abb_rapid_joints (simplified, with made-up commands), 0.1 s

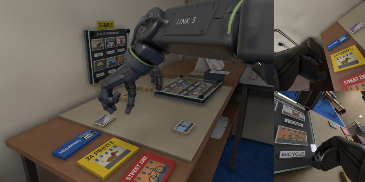R joints 88 48 -118 62 138 -81 -122, 498 -324 60, 0 0 -100, -53 85 0, 17, tips 13 24 105, 20 54 106, 5 54 105, -9 34 56, -18 33 50. L joints 100 81 -101 129 60 -64 56, 462 299 201, 0 0 -100, -100 0 0, 25, tips 12 -20 104, 20 -58 106, 5 -59 105, -8 -34 55, -18 -33 50. Torso joints 724. Base. Camera 288 700 394, 29 -90 -32, -95 -30 -2
T_ROB_R: MoveAbsJ [87.7,48.2,-117.5,62.0,137.8,-80.7,-122.2], v10, fine, tool0;
T_ROB_R: g_MoveTo 17.2;
T_ROB_R: Set_thumb [12.7,24.2,104.9];
T_ROB_R: Set_index [19.8,53.7,105.8];
T_ROB_R: Set_middle [5.4,54.4,105.3];
T_ROB_R: Set_ring [-8.5,33.8,55.6];
T_ROB_R: Set_little [-17.8,32.7,50.0];
T_ROB_L: MoveAbsJ [99.5,81.0,-101.2,129.3,59.8,-64.2,55.9], v10, fine, tool0;
T_ROB_L: g_MoveTo 25.3;
T_ROB_L: Set_thumb [12.5,-20.2,104.4];
T_ROB_L: Set_index [20.1,-57.7,105.6];
T_ROB_L: Set_middle [5.1,-58.6,104.8];
T_ROB_L: Set_ring [-8.4,-33.8,55.4];
T_ROB_L: Set_little [-18.2,-32.8,50.1];
Set_torso [723.5];
Set_base [0.0,0.0,0.0];

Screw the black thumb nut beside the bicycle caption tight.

T_ROB_R: MoveAbsJ [89.4,54.5,-118.9,70.0,140.7,-68.3,-107.6], v400, fine, tool0;
T_ROB_R: g_MoveTo 0.0;
T_ROB_R: Set_thumb [13.7,39.2,99.9];
T_ROB_R: Set_index [18.8,46.7,102.8];
T_ROB_R: Set_middle [4.4,48.4,102.3];
T_ROB_R: Set_ring [-8.5,33.8,52.6];
T_ROB_R: Set_little [-17.9,32.7,48.0];
T_ROB_L: MoveAbsJ [99.5,81.0,-101.2,129.4,59.7,-64.2,55.9], v10, fine, tool0;
T_ROB_L: g_MoveTo 25.1;
T_ROB_L: Set_thumb [12.4,-20.4,104.4];
T_ROB_L: Set_middle [5.1,-58.6,105.4];
T_ROB_L: Set_little [-18.1,-32.9,49.6];
